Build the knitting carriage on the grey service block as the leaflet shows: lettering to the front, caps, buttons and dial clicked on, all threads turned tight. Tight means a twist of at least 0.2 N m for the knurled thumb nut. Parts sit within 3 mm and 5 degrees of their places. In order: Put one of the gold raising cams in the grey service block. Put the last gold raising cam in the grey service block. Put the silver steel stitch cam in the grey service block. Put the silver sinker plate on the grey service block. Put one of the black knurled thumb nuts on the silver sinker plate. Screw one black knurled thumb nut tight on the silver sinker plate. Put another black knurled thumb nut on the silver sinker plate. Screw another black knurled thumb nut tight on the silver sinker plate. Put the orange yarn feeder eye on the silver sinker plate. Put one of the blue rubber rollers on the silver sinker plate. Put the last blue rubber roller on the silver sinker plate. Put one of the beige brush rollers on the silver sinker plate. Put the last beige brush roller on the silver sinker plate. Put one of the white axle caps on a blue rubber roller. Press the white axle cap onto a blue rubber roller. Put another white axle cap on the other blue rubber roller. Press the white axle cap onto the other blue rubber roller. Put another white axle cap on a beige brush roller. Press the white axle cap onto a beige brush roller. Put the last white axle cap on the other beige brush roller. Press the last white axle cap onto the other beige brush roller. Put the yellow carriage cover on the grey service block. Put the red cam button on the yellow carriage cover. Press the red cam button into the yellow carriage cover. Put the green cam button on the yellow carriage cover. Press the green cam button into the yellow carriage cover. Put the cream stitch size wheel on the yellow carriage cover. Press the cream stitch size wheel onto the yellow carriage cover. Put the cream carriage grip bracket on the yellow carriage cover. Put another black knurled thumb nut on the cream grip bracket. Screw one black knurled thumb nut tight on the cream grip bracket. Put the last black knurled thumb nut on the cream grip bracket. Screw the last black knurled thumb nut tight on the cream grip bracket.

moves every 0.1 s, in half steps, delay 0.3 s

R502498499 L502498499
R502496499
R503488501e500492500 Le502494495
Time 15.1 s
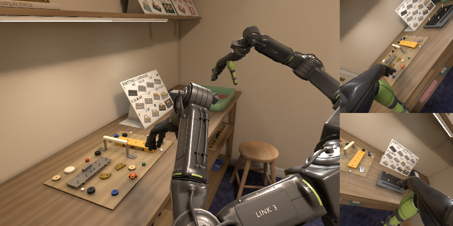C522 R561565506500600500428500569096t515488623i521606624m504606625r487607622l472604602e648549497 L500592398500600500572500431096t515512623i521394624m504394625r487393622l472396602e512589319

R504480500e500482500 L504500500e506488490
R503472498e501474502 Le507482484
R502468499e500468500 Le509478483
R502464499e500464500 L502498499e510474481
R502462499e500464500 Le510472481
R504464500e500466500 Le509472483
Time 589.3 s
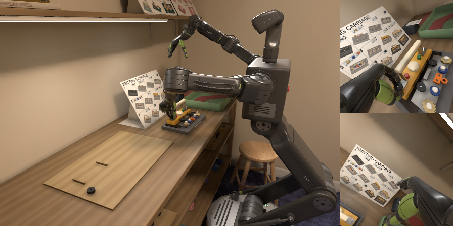C522 R509550609500600500410500543096t515488623i521606624m504606625r487607622l472604602e595536626 L500624550518598511552500414024t517473625i524434625m506434625r490458556l478458551e507551452

Lr500501503
L505500497500480500500t499501500i500499500r500501507l501502506
L505500497497454499500l500501503
L505498497500438500500l500500503
L504498500500426500500m500499500r500500502l500500502
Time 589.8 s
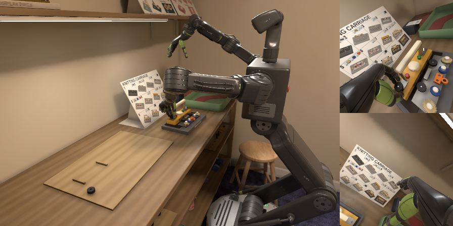C522 R509550609500600500410500543096t515488623i521606624m504606625r487607622l472604602e595536626 L500624550518598511552500414029t516476625i524432625m506431625r490459559l478459553e507551452

L504498500500412500500r500500502
L504498500498402501500r500500502e495508581
L504500500498400501500l501500501
L504498503498400501500e507512606
L504500500498400501500
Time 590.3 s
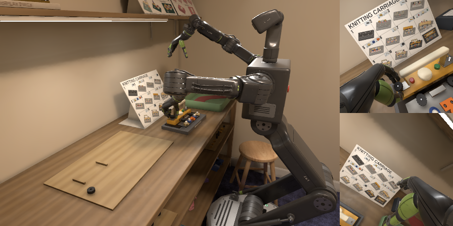C522 R509550609500600500410500543096t515488623i521606624m504606625r487607622l472604602e595536626 L500624550509598519592500460030t515476625i524431625m506431625r490460565l478460558e505555458

L504498500498430501500l500501501e511512569
L505500497497470499500
hold
hold
hold
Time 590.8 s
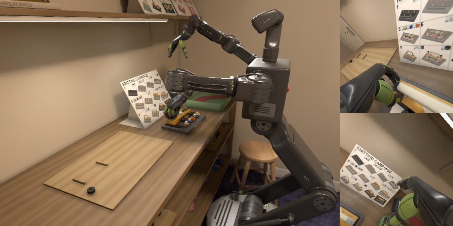C522 R510550609500600500410500543096t515488623i521606624m504606625r487607622l472604602e595536626 L500624550491598519591500542030t515476625i524431625m506430625r490460566l479460559e507558481

hold
Lt500495500i500504500m500504500
hold
Li500504500m500504500
Lt500495499i500501500m500501500
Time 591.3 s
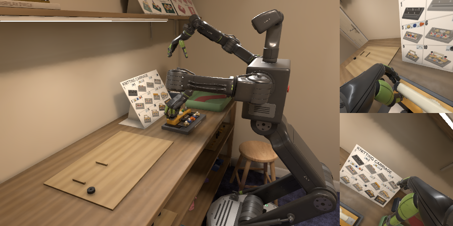C522 R509550609500600500410500543096t515488623i521606624m504606625r487607622l472604602e595536626 L500624550491598518589500545030t515476625i524431625m506430625r490460566l479461560e507558482

L499498498t501487496i499504498m500504498r500500498l500499498
Lt501482494i499507498m500506497r500500497l501500497
L499498498502512499500l501499497
R501498497 L498498497502548499500t502480494i499508498m499508498r500500497l501499497
L497496495500584500500t502480493i499509497m499509497r500500497e488480417
L497496495501600502500t502480494i499508498l500500498
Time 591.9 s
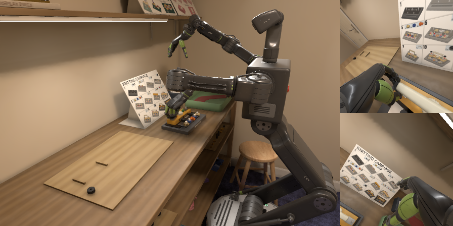C522 R510550609500600500410500543096t515488623i521606624m504606625r487607622l472604602e595536626 L501624550491598518590500544020t515470624i523436625m506435624r490460564l479461557e507558482

L498496497503600501500t501482494i499507498m500507497r500500497l500500498e496488399
L499496498502600499500t501484495i499506498m501505498l500500498
L497496499502598499500t500486496r500499497l500499498
L499496498503580501500t499487497i499505499m500504499l500499498e508474461
L500496500503566501500t499488497r500499498
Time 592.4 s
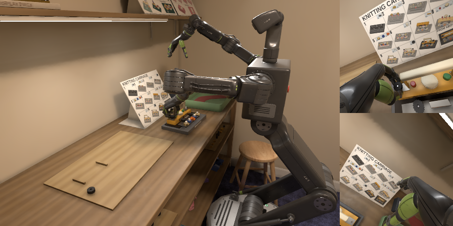C522 R509550609500600500410500543096t515488623i521606624m504606625r487607622l472604602e595536626 L501624550507598519595500467019t516470624i523436625m505436624r490460560l479460554e505555463

L500496500502558499500l500499498
L498496501503538501500t499490497m500504499r499499499
Lt499492498i500504499m501503499
Lt499493498i500503499r499499499
Lt499494498i500502499m501501499r500499499
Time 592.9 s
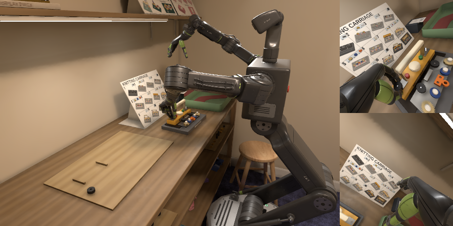C522 R509550609500600500410500543096t515488623i521606624m504606625r487607622l472604602e595536626 L500624550518598511554499416019t516470624i523435625m505435624r490459557l478458551e507549453

Lt499495499m500501500r500499500
Lt499498499i500501500
Lt500501500i500499500m500499500r500501500
Lt500502500i500497500m500497500r500501500
Lt500503500i500496500m500496500
Lm500498500
Li500499500
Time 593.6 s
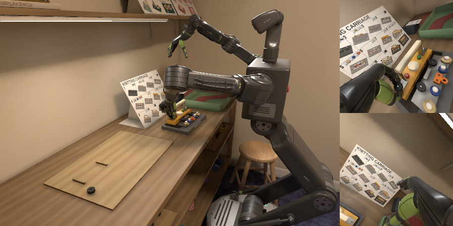C522 R509550609500600500410500543096t515488623i521606624m504606625r487607622l472604602e595536626 L500624550518598511552500414023t516472624i524435625m506435625r490458556l478458550e507549453

Lt500502500r500502503l501502502
Lm500499500r500501506l501502505
L505500497499480498500i500499500r500501505l500501504e497516499
L505500497499456498500m500499501r500500503l500501506e495534496
L503498498500442500500r500500502
L503498498498428501500r500500502l501501504
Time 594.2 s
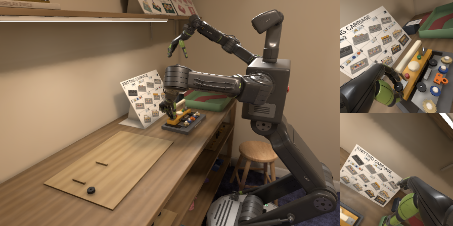C522 R509550609500600500410500543096t515488623i521606624m504606625r487607622l472604602e595536626 L500624550518598511552500414029t516476624i524432625m506432625r490460559l479460553e507549453

L504496500498412501500t499500500r500500502
L504498500500402500500r500500502e495512576
L504498500501400502500r500500502
L504500500498400501500r500500502e505512603
L503500501497400499500
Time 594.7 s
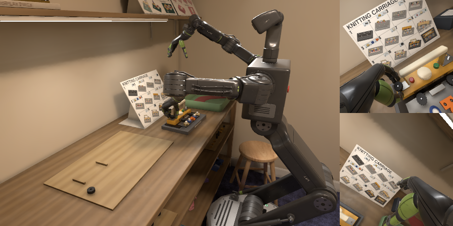C522 R509550609500600500410500543096t515488623i521606624m504606625r487607622l472604602e595536626 L500624550509598518591499458030t515476624i524431625m506431626r490460564l479461559e505556457

L504500500498426501500
L506500499498468501500
L503498496497492499500
hold
Lt500498500m500502500
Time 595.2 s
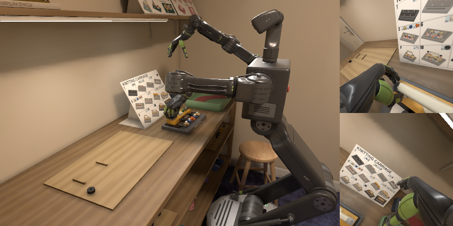C522 R509550609500600500410500543096t515488623i521606624m504606625r487607622l472604602e595536626 L500624550491598520591500542030t515476624i524430625m506431626r490460566l479461559e507560480

Lt500495500i500504501m500505500
Lt500495500
Li500504500
Lt501497499i500501499m500501499
L501498497500526500500t501492498i499502499m500504498r500500498l500499498e495486475
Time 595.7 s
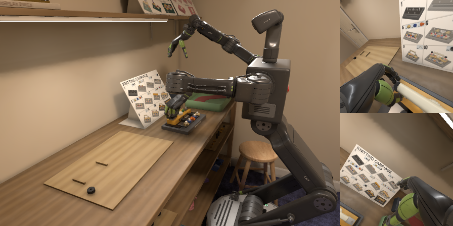C522 R510550609500600500410500543096t515488623i521606624m504606625r487607622l472604602e595536626 L500624550491598518589500545027t515474624i524431625m506433626r490460566l479461559e507560481

L499498498502566499500t501494498i500500499m500503498r500500497l500500497
L498498497502592499500t500495499m500503499
L498498497502600499500t500492498i500502500m500505499r500500497l501500497e494486403
L499498498503600501500t500487497i499504499m500506498r500500497
L499496498503600501500t500484495i499506499m500508497l501499498
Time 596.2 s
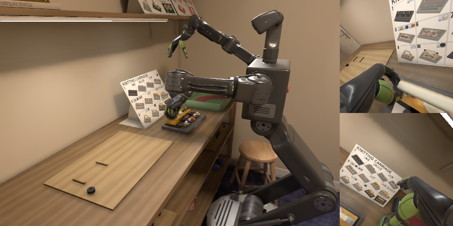C522 R510550609500600500410500543096t515488623i521606624m504606625r487607622l472604602e595536626 L500624550495598520597500524021t516471624i523435625m506435625r490460564l479461558e506558475

L499498498502590499500t499483494i499506498m500509496r500500497l500500498e507482443
L500498500502574499500t499482494i499508498m499511496l500500498
L500496500502562499500t499484495m499510497r500499497l500500498e505474488
L498496501503550501500t499485496i499507498l500499498
L498496501503528501500t499486496m500509497
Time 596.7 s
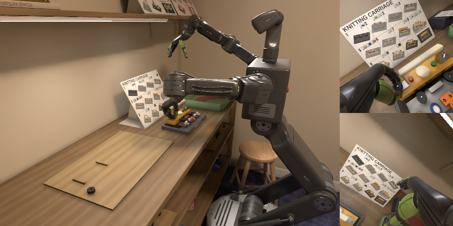C522 R509550609500600500410500543096t515488623i521606624m504606625r487607622l472604602e595536626 L500624550513598516578499438019t516470624i523435625m506435625r490460560l479460554e506555453

Lt499487497i500505499m501507498r500499498
Lt498492498i500502500m501504499l500499499
Lt498494499i500501500m501503499r499499499
Lt499496499m500502499r500499500
Lt500499500i500501500m499501500r500500501l500501501
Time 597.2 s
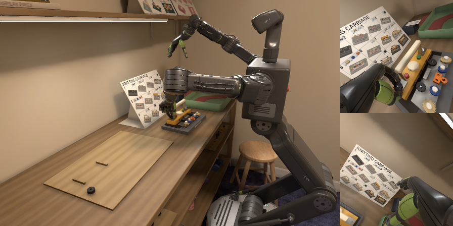C522 R509550609500600500410500543096t515488623i521606624m504606625r487607622l472604602e595536626 L500624550518598511551500414019t515471624i523436625m506436625r490459557l479459552e506551452

Lt500501500i500499500m499499500
Lt500503500i500496500m500497500
Lm500496499
Li500498500
Lt500501500m500498500r500501502l501500502
Li500499500r500501504l501502503
L503498498498490501500t500501500l501501505
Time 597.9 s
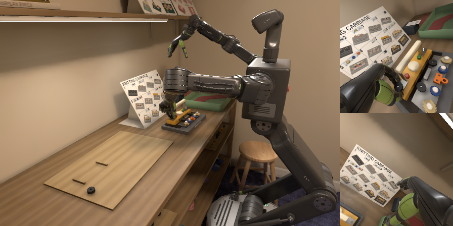C522 R509550609500600500410500543096t515488623i521606624m504606625r487607622l472604602e595536626 L500624550518598511551500414026t515474625i524433625m506433625r490459557l478460552e506551452

L505500497497464499500e498510501
L506500499500444500500r500500502l500500502
L505498497500430500500r500500502l500500502
L503496498500414500500e493512545
L504498500500404500500r500500502l500500502
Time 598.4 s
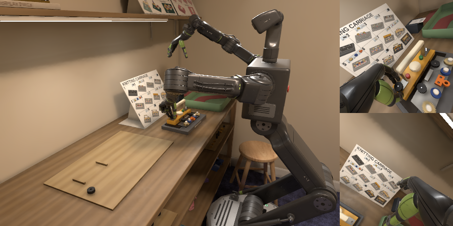C522 R509550609500600500410500543096t515488623i521606624m504606625r487607622l472604602e595536626 L500624550517598512561499421029t515475625i524431625m506431625r490460561l479461556e506552452

L505500502498400501500r500500502e497508593
L505500502498402501500
L503498501498400501500r499500502e510514604
L504500500498416501500
L506500499497454499500r500500501
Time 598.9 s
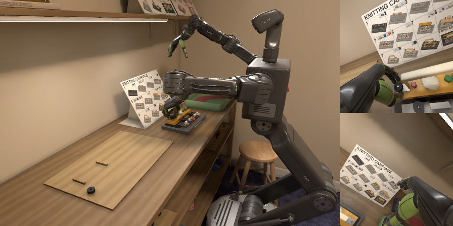C522 R509550609500600500410500543096t515488623i521606624m504606625r487607622l472604602e595536626 L500624550503598521599500489029t515475625i524431625m506431625r491460564l479461559e505556465

L503500496497486499500
hold
hold
L502498499
hold
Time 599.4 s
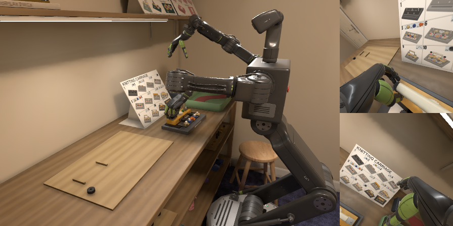C522 R510550609500600500410500543096t515488623i521606624m504606625r487607622l472604602e595536626 L500624550490598519589500545029t515476625i524431625m506431625r490460566l478461559e507559482

hold
L502498499
hold
hold
Lt500496500i500503500m500504500
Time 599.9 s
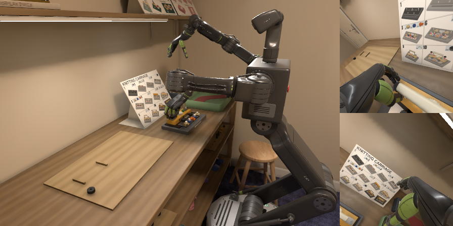C522 R510550609500600500410500543096t515488623i521606624m504606625r487607622l472604602e595536626 L500624550491598518590500545029t515476625i524431625m506431625r490460566l478461559e507559482

Lt500492499m500504499
Lt500497500i500502500m500503500
Lt500491497i499504499m500504498r500500499
Lt501482494i499508498m500508497r500500497l501500498
Lt502477492i499510497m500511496
L501498497500502500500t502479493r500500497l501499497
L498498497502532499500r500500497
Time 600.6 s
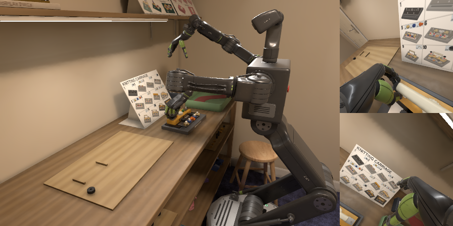C522 R510550609500600500410500543096t515488623i521606624m504606625r487607622l472604602e595536626 L501624550491598518590500544021t515471624i523435625m506434625r490460565l479461559e507559482

L498498497502572499500t501481494l501500497e489480431
L498496497502594499500t501483495i499506499m500509497r500500497l500500498
L498496497502600499500t500485495i499504499m500508497l500500498
L498498497503602501500t500487496i499503499m500506498r500500497l500500498e500494406
L499498498503602501500t499489497i499503499m500505498l500499498
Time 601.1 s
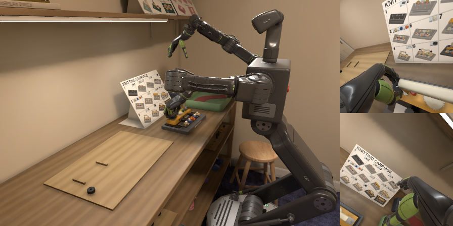C522 R510550609500600500410500543096t515488623i521606624m504606625r487607622l472604602e595536626 L501624550498598520599500512018t516470624i524437624m506435625r491460561l479461555e506557475

L500496500501588502500t498490497i499502499r499499498l500499498e507482446
L500496500503572501500e507472476
L498498501502562499500i499503499l500499499
L498496501502546499500t499489497i499505499m500506498r500499499
L498496501503522501500t499486496m500507498l500499499
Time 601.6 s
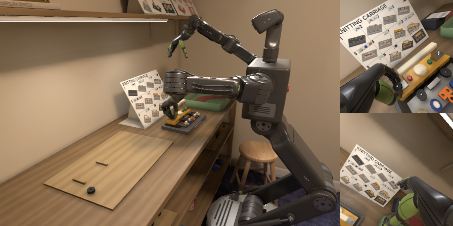C522 R509550609500600500410500543096t515488623i521606624m504606625r487607622l472604602e595536626 L501624550514598514572499431019t516470624i524436625m506435625r490459558l479460552e506554454

Lt499485496i499506499r500499499
Li500505499r500499499
Lt499486496i500504499r500498499
Lt499493498i500502499m500503499r500499500
Lt500500499i499500500m500501500r500501500
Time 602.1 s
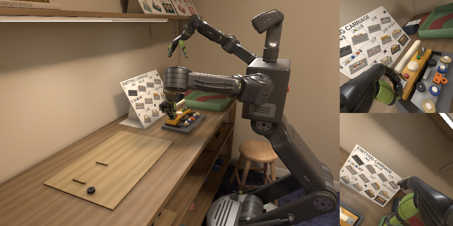C522 R510550609500600500410500543096t515488623i521606624m504606625r487607622l472604602e595536626 L501624550518598511551500414019t516470624i523436625m506435625r490458556l478458551e507550452

Lt500502500i499498500m500498500
Lt500503500i499496500m500496500
Li500497500
Lm500498500
L503498498500486500500
L505500497497462499500
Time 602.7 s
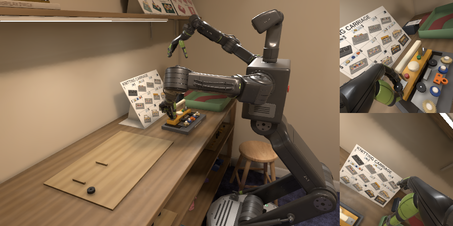C522 R509550609500600500410500543096t515488623i521606624m504606625r487607622l472604602e595536626 L500624550518598511552500414024t517473624i523435625m506434625r490458556l478458551e507550452

L505500497497444499500r500500502l500501501
L505498497500430500500t499501500i500499500r500500504
L503498498500414500500m500499500r500499505l501502505
L503498501498404501500i500498500r500501506l501501504e493512570
L504498500498400501500t499501500r500500504
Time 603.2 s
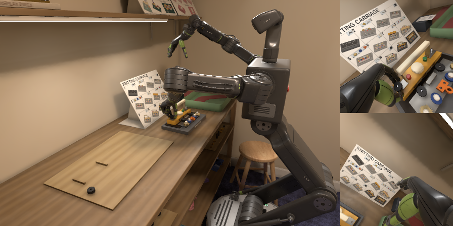C522 R509550609500600500410500543096t515488623i521606624m504606625r487607622l472604602e595536626 L500624550515598514571499430027t517474624i523433625m507431625r490458556l478458551e506552453

L504498500498400501500l501502503e504510598
L504500500498400501500r500500502l500501503
L504500500498420501500
L504500500498458501500
Lr500501501l500500501
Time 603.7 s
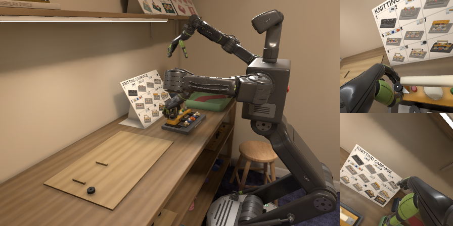C522 R509550609500600500410500543096t515488623i521606624m504606625r487607622l472604602e595536626 L500624550498598521600500509030t515475624i523431625m507431625r490459563l479461556e506556472

hold
Lr500501501
hold
Lt500496500i500503500m500504500
hold
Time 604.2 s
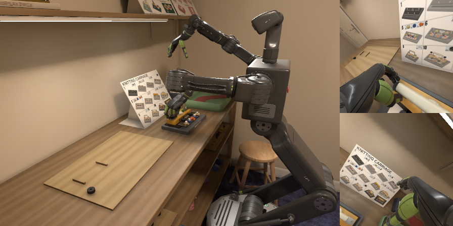C522 R509550609500600500410500543096t515488623i521606624m504606625r487607622l472604602e595536626 L500624550490598519589500545030t515476624i523431625m507431625r490460565l478461559e507559482

Lt500496500i500504500m500504500
Li501500500m500501500
Lt501486496i499505499m499506498r500499498l501499499
Lt502474491i499511497m499512495r500500497l501499498
L501498497500504500500t503471488i498513496m499514494l501499497
L500496496500536500500t502473490m500514494r500500497e493482463
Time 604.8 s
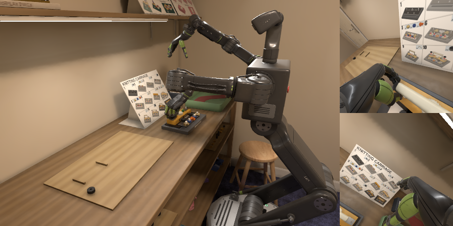C522 R510550609500600500410500543096t515488623i521606624m504606625r487607622l472604602e595536626 L500624550490598519589500545023t515472624i524434625m507434625r490460566l478461559e507559482

L497496495502576499500t501481494i499507498m500512496r500500497l500500498
L497496495502596499500t500484495i499506499m500510497l500500498e488482401
L497496495502602499500i499505499m500508498r500500497l500500498
L498498497500600500500t499485496i499504499m500507498l500499498e500488410
L499498498500598500500t498489497i500503499m500505498r500500497l500499498
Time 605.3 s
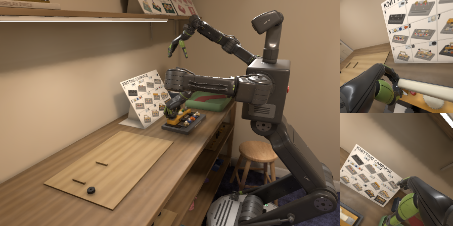C522 R510550609500600500410500543096t515488623i521606624m504606625r487607622l472604602e595536626 L501624550498598521600500509018t517470624i523437624m506435625r491460561l479460555e506556475

L499498498502584499500t497492497i500502499r499499497l500499498e507480450
L499496498503570501500t497494498i500501499m500504498l500499498
L497496499503560501500t497495499i500501500m500504499
L497496499503544501500t498492498i500502499m500505498r500498499
L497496499503522501500t499486496i499505499m500508497e501492502
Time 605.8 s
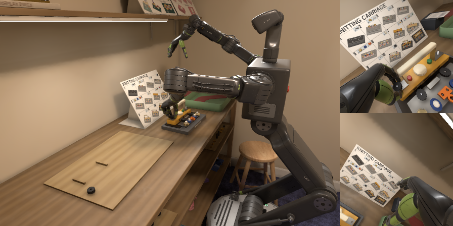C522 R509550609500600500410500543096t515488623i521606624m504606625r487607622l472604602e595536626 L501624550515598514572499431020t516470624i524436625m506435625r490459557l479459552e506552454

hold
Lm500507498
hold
Lt499493498i500502499m500503499
L499496498500500500500t500499500i501500500m500500499
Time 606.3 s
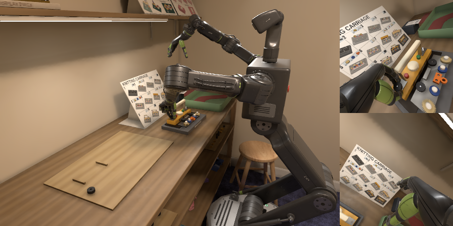C522 R510550609500600500410500543096t515488623i521606624m504606625r487607622l472604602e595535626 L501624550518598511551500414020t516471624i523437625m506435625r490457556l478459551e507549453

Lt500502500i500498500m500498500
Lt500503500i500497500m500497500
hold
Li500498500
Lt499501500r500501501l500501501
Lt499501500i500499500m500499500r500501504l500501504
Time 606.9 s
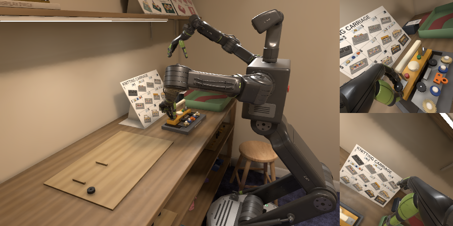C522 R509550609500600500410500543096t515488623i521606624m504606625r487607622l472604602e595536626 L500624550518598511551500414025t516474624i524434625m506433625r490457556l478459551e507549453

L504500500499486498500i500498500l500501503e498510501
L506500499499462498500r500501507l501501506e495532496
L505498497500444500500t500501500i500499501
L503498498501434502500r500501505
L504498500498418501500l500500502
L504498500498406501500e493514570
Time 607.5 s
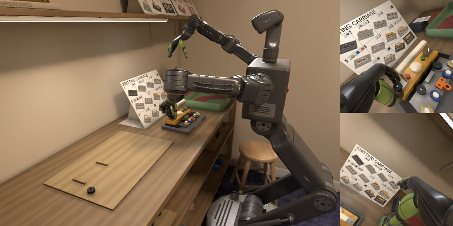C522 R509550609500600500410500543096t515488623i521606624m504606625r487607622l472604602e595536626 L501624550516598513567499425029t515475624i524431625m506431625r490459562l479460556e506552452

L503498501500402500500
L504500500500400500500e504512601
L504500500498400501500
L505498502498416501500e513516589
L504500500497454499500
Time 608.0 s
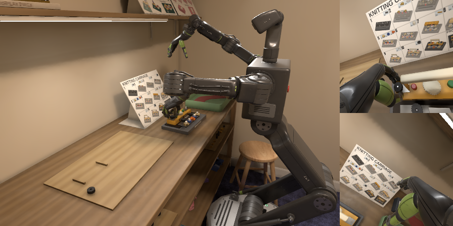C522 R509550609500600500410500543096t515488623i521606624m504606625r487607622l472604602e595536626 L500624550501598522600499498029t515476624i524431626m506431625r490460566l479460559e505557465

hold
hold
hold
L501498497500500500500
Lt500497500i500505500m500503500
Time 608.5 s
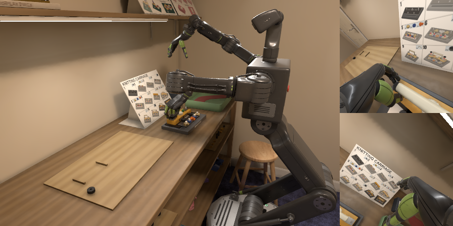C522 R510550609500600500410500543096t515488623i521606624m504606625r487607622l472604602e595535626 L500624550491598519589500545029t515476624i524431626m506431625r490460566l479460559e507560482

Lt500495500m500505500
Lm500504500
Lt500494499i499504499m500503499
Lt501487497i499506498m500505498r500500497l500500497
Lt501489497i499505498l501500497
L501496497500502500500r500500497
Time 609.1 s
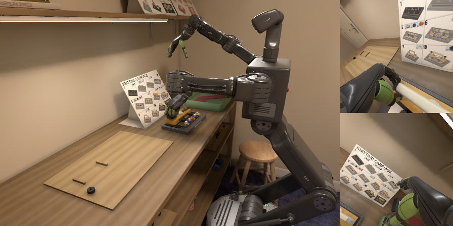C522 R510550609500600500410500543096t515488623i521606624m504606625r487607622l472604602e595535626 L500624550491598519589500545022t515472624i524436626m506435625r490460566l479460559e507560482

L501496497500534500500t500491498r500500497l501499498
L498498497500574500500t500492498l500500498e489482431
L498496497502594499500i500504499r500500497l500500498
L500496496502598499500t500491498r500500497l500500498e495484400
L499498498503600501500t500490497i500505499l500499498
L499496498503600501500t500489497m500505499r500499497l500499498
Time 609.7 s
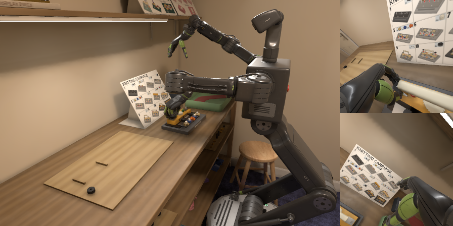C522 R510550609500600500410500543096t515488623i521606624m504606625r487607622l472604602e595536626 L500624550496598520598500520020t515471624i523437625m506435625r490460561l479460555e506558475

L499496498502588499500t499490498l500499498e507476448
L500496500502572499500t499492498m500505499
L500496500502562499500t499493498i499504499m499504498r499499499l500499499
L498496501503546501500t499495499m499503499r499498500
L500496500503522501500t499497499i499502500m500502499l500500501e501490502
